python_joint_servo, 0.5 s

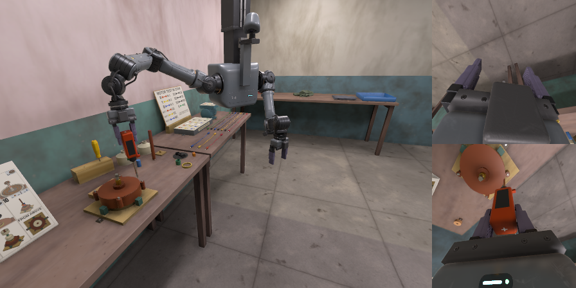R joints 6 117 -29 70 -69 37 68, 312 -761 1096, 17 2 -98, -5 100 1, 47. L joints 24 -10 -41 89 21 -115 26, 460 -44 867, 0 0 -100, 7 -100 0, 94. Torso joints 406. Base. Camera 1132 -845 1374, -79 48 -38, 53 85 -3
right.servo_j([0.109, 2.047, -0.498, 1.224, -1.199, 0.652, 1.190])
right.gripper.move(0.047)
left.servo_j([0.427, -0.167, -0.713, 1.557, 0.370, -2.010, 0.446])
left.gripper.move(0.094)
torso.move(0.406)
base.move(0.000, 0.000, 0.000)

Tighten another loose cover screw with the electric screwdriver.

right.servo_j([-0.532, 2.093, -0.328, 0.777, -0.808, 1.032, 1.263])
right.gripper.move(0.036)
left.servo_j([0.427, -0.167, -0.713, 1.558, 0.370, -2.012, 0.446])
torso.move(0.405)
